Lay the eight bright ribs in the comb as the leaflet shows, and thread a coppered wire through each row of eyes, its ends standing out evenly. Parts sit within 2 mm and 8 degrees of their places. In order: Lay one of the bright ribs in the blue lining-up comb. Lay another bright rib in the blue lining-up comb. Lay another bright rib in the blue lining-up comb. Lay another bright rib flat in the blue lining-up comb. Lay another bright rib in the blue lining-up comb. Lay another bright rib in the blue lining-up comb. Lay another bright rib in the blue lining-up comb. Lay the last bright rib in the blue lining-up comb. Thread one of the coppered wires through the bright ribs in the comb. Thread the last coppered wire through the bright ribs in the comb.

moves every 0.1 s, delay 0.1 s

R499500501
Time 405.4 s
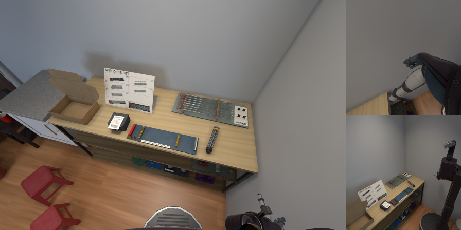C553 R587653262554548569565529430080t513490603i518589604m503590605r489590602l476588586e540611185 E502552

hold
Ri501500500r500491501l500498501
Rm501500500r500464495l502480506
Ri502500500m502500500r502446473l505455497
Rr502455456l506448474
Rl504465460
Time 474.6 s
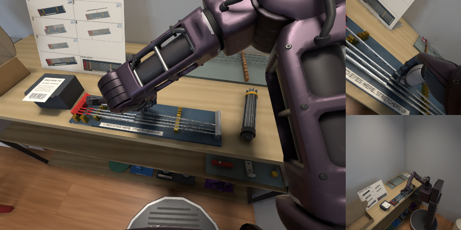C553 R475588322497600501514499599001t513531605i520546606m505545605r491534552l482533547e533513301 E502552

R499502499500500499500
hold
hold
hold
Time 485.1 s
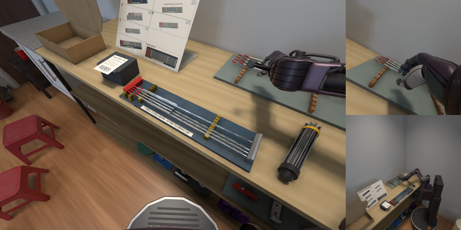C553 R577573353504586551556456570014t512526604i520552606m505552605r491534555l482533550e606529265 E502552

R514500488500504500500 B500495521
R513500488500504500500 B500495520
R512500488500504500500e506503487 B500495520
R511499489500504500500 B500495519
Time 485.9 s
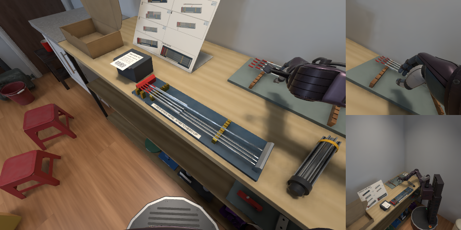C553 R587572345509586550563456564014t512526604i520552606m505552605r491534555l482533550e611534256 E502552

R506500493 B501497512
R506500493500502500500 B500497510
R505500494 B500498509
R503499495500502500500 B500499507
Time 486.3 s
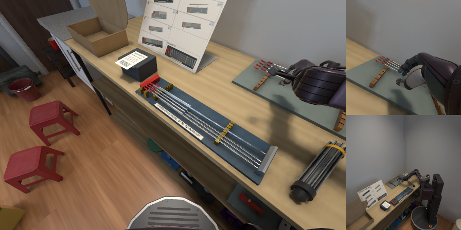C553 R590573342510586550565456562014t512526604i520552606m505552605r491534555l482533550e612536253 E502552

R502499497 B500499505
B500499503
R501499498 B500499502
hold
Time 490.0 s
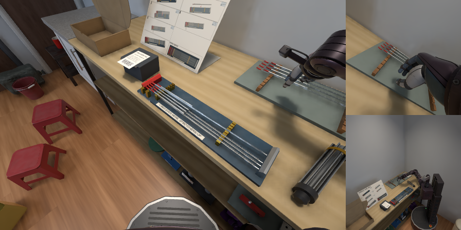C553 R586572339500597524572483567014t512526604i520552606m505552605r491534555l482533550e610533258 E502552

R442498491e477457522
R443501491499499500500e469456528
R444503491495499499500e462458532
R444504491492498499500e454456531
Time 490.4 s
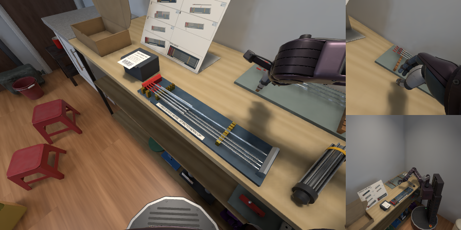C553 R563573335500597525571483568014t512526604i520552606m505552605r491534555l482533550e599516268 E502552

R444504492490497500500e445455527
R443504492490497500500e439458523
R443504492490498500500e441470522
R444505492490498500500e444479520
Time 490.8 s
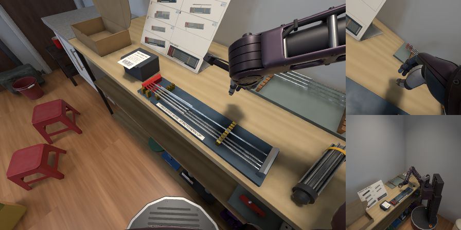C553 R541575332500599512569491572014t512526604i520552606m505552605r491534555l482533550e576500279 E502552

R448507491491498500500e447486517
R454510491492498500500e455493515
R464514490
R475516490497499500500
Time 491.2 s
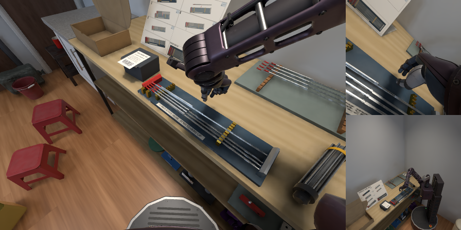C553 R523579328500600501568499574014t512526604i520552606m505552605r491534555l482533550e557496286 E502552

R486515491
R492511493
R496506496
hold
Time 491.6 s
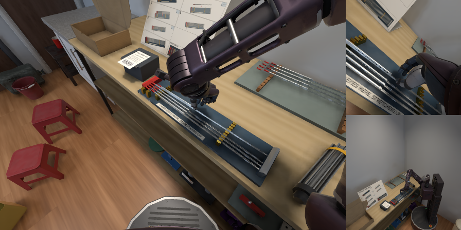C553 R519584325500600500567500574014t512526604i520552606m505552605r491534555l482533550e553498288 E502552

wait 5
R500500500
hold
hold
hold
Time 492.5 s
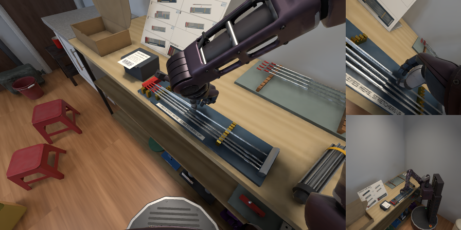C553 R519584325500600500567500574014t512526604i520552606m505552605r491534555l482533550e553498289 E502552

R500501502494500505500
R501503503489500510500
R503504504486500513500
R503505504486500513500
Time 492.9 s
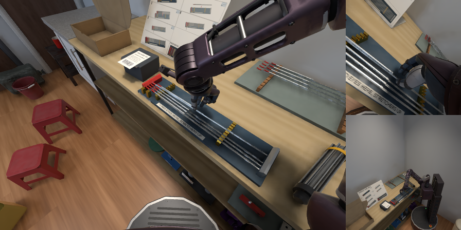C553 R520585326489599488567516573014t512526604i520552606m505552605r491534555l482533550e560501289 E502552

R501507503488500511500
R500508501491500509500
R498509499495500505500
R498509498
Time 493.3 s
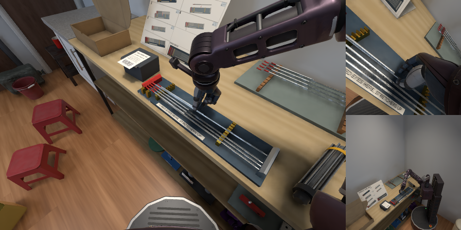C553 R519588326477594475563534570014t512526604i520552606m505552605r491534555l482533550e567507291 E502552

R498506497
hold
hold
hold
Rt500504500i500494500m500495500
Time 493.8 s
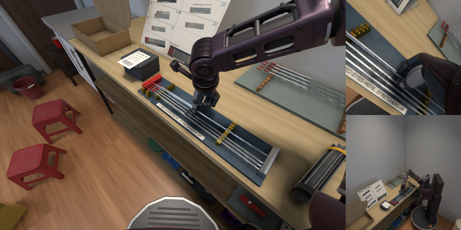C553 R519590325477594475563534569014t512526604i520552606m505552605r491534555l482533550e567508292 E502552

hold
Ri500493500m500495500
Rt500504500i500493499m500495500
Rt500504500m500495500
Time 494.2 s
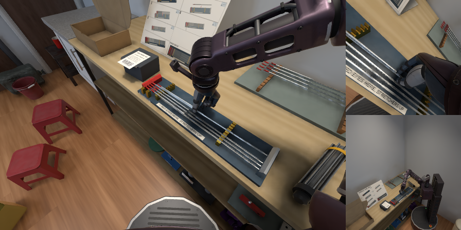C553 R519590325477594475563534569004t512530604i521545606m505547605r491534555l482533550e567508292 E502552

Rt500504500i499497499m500495499
Rt501503499m500499499
Ri499497499r500500499l500500499
Rr500500498l500500498
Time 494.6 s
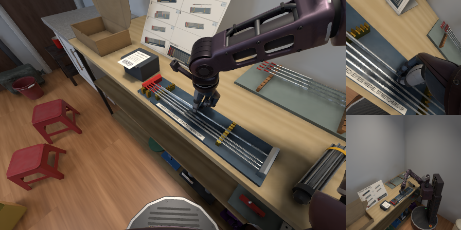C553 R519590326477594475563534569001t513530605i520544606m506545605r491534555l482533550e567508292 E502552

hold
Ri499498499r500500498
hold
hold
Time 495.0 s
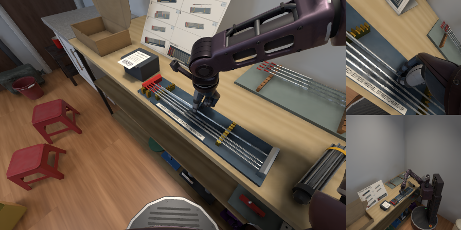C553 R519590325477594475563534569001t513530604i520544606m506545605r491534553l482533548e567508292 E502552

hold
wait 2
R499498499502500498500
R498496499506500495500
R498494498509500491500e480485496
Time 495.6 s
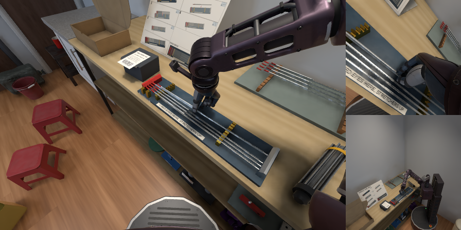C553 R519589326480595478564530570001t513530604i520544605m506545605r491534553l482533548e566507291 E502552

R497492497512500489500
R497491497513500488500
R497492497513501488500t499503499l500500499
R497492497510502490500
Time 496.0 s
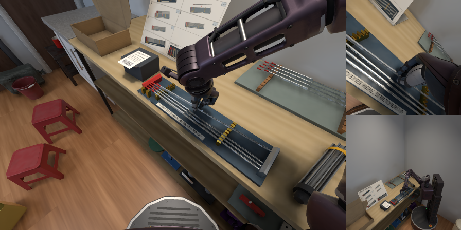C553 R519586325495600495567507573001t513530604i520544605m506545605r491534553l482533548e555500290 E502552

R495492496506503494500
R496493496502503498500
R497496497
hold
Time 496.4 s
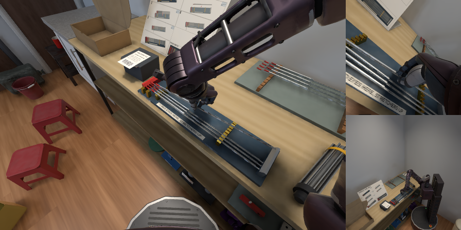C553 R518583324500600500570500571001t512530604i520544605m506545605r491534552l482533547e551498289 E502552

hold
hold
hold
R500502499502504500500
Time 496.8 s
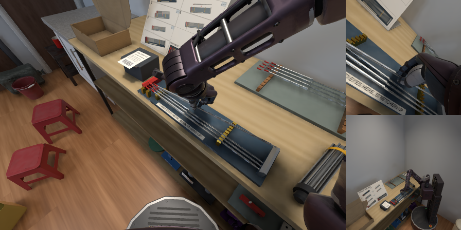C553 R518583324500600500570500571001t512530604i520544605m506545605r491534552l482533547e551497288 E502552

R500504499504506500500
R499504499505507500500
R499503500504505500500
R499502500502503500500
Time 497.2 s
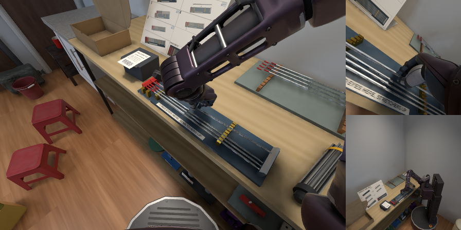C553 R518585324500600505576497565001t512530604i520544605m506545605r491534552l482533547e548498289 E502552

R500501499
Rt502503499
hold
hold
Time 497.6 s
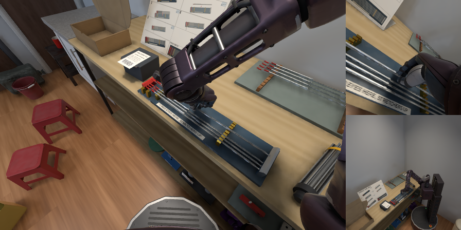C553 R518585324500600506576496564001t512531604i520544605m506545605r491534552l482533547e548498290 E502552

R499503500
R499506499
R499507499499500499500
R499506499
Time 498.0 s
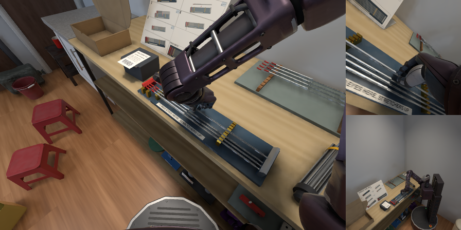C553 R518587324500600505576496564001t513530604i520544605m506545605r491534552l482533547e547499291 E502552

R499504500
hold
hold
hold
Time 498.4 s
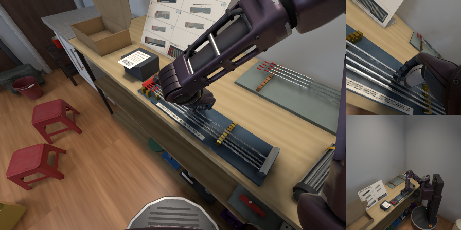C553 R518588324501600505576496564001t513531604i520544605m506545605r491534552l482533547e547500291 E502552

hold
R500501500500500499500
R500501500500499497500
hold
Rt500502500
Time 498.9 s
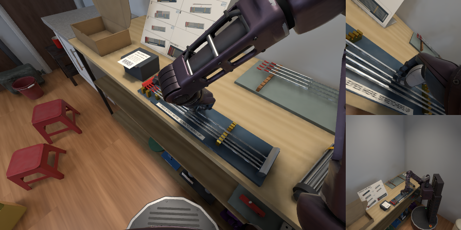C553 R518588324503600505576495565001t513531604i520544605m506545605r491534552l482533547e546500291 E502552

hold
hold
hold
R498500499
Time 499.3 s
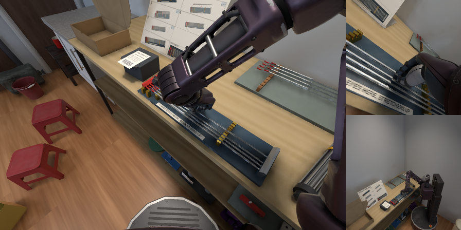C553 R518588324503600505576495565001t512531604i520544605m506545605r491534552l482533547e546500291 E502552

R498500498500501500500
hold
hold
hold
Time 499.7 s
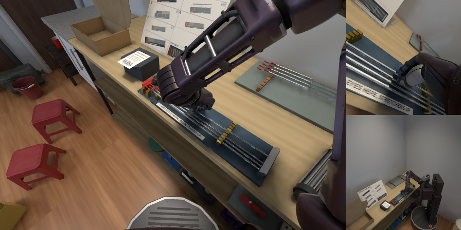C553 R518588324503600505576495564001t513532604i520544606m506546605r491534552l482533547e545500291 E502552

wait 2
Ri500499500
Rt500499500i500499500m500499500
Rt500498500i500502500m500502500
Rt500495500i500504500m500504500
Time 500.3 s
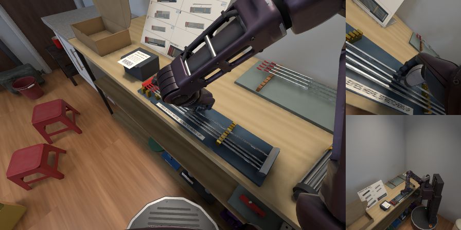C553 R518588324503600505576495564001t513532604i521545606m506547606r491534552l482533547e545500291 E502552

Rt500493501i500509500m500507500r500500501l500500501
Rt500491501i499508500m500506500r500500502
Rt500490501i499504499m500503499
Rt500489501r500500502l500500501
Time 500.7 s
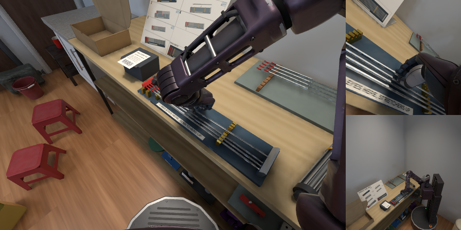C553 R518588324503600505576495564010t513530603i520553606m506553605r492534554l482533548e545500291 E502552

Rt500488502i500499500m499499500l501500501
Rt499488502l501500501
R498496499t499487502l501500501
R498490499l500500501
R501483502t499491502
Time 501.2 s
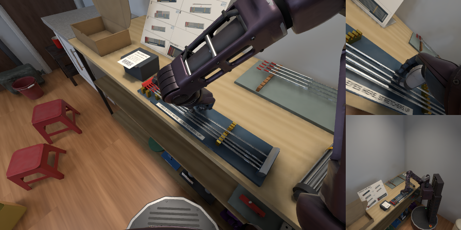C553 R518587324503600505576495564019t513521604i520552606m505552605r492534555l482533549e546499290 E502552

R506478506t500505501
R514477509501501502500t500509500e519488486
R525478510502504505500e527487481
R536482510503507509500e539492480
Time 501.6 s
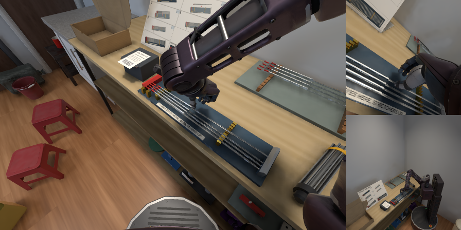C553 R522579327501600505577496564017t512523605i520552606m505552605r492534555l482533550e553495285 E502552

R545488510504510512500e551500479
R549493509505512514500e556507478
R550494508505513515500e561516477
R550494507505513515500e561523475
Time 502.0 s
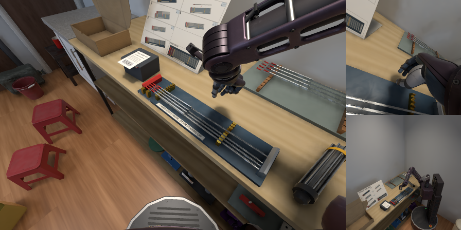C553 R539575331485598512585507552014t512526605i520552606m505552605r492534555l482533550e575497276 E502552

R550495508505512515500e561532474
R549495508505512514500e554536473
R549495508504512514500e550541473
R552495508504510512500e542540472
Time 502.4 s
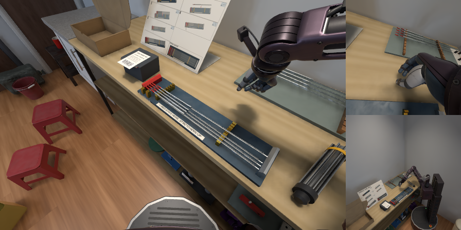C553 R559572334468592522590522538014t512526605i520552606m505552605r492534555l482533550e597511265 E502552

R555497509503507509500e534541475
R555499510501502502500
R555501511498496496500
R551503511497490490500
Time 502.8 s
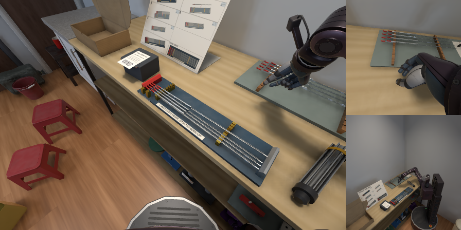C553 R581571338461588527590530533014t512526605i520552606m505552605r492534555l482533550e607524258 E502552

R547504510496488487500e505513500
R544504510495487486500
R544504510495487485500
R543504510496486485500e501509505
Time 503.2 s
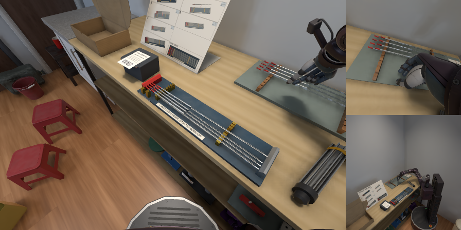C553 R601573342472595515587519546014t512526605i520552606m505552605r492534555l482533550e609528258 E502552

R543504510496486485500e501511508
R544504510495486486500e501513507
R543505510495487486500e500513508
R536509508496489488500
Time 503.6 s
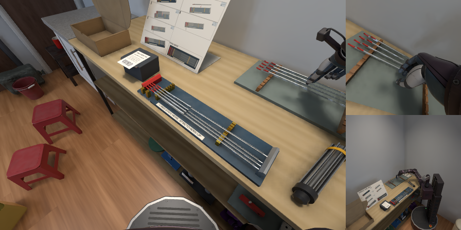C553 R619576345489599504579507561014t512526605i520552606m505552605r492534555l482533550e609533261 E502552

R525515506498491490500
R514517504499494494500
R506516502e502512502
R500510501
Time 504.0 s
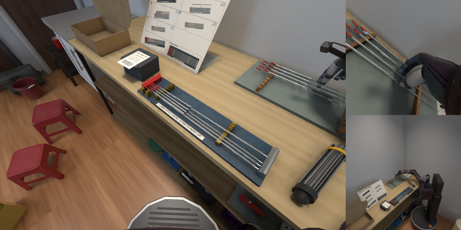C553 R630582347499600500572501569014t512526605i520552606m505552605r492534555l482533550e609536263 E502552

R499505500
hold
R499499499500500499500
hold
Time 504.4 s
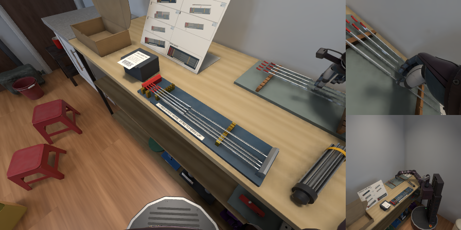C553 R630584348500600500572500569014t512526605i520552606m505552605r492534555l482533550e609538263 E502552

hold
hold
R494493497
R489486493501500501500
R480483489502500502500
